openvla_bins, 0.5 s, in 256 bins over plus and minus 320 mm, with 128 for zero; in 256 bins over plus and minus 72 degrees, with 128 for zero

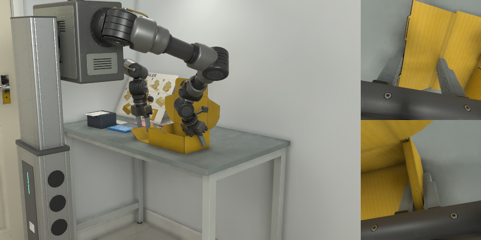R 96 102 1892, 39 75 54, 69 14 -70, 9. L -179 43 2113, 12 96 24, 69 9 -72, 53. Base. Camera 525, 0 -98 -21

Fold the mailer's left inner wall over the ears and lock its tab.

128 128 128 128 128 128 18 141 118 112 121 130 122 67 128 128 128
